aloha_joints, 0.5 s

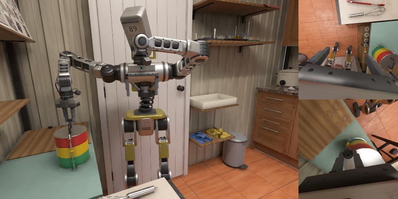R joints 46 120 -65 135 94 -66 -152, 216 -423 197, 0 0 -100, 16 99 0, 27. L joints 111 8 -87 85 -70 97 -101, 403 -31 364, 0 0 -100, 0 -100 0, 110. Torso joints 471. Base. Camera 1109 -59 503, -97 8 -23, 9 100 -3
[1.931, 0.141, -1.524, 1.484, -1.222, 1.694, -1.768, 1.00, 0.810, 2.091, -1.136, 2.358, 1.649, -1.145, -2.646, 0.25, 0.471, 0.000, 0.000, 0.000]

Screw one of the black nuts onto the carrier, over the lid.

[1.931, 0.141, -1.524, 1.484, -1.222, 1.694, -1.768, 1.00, 0.793, 2.072, -1.166, 2.355, 1.609, -1.113, -2.629, 0.22, 0.471, 0.000, 0.000, 0.000]
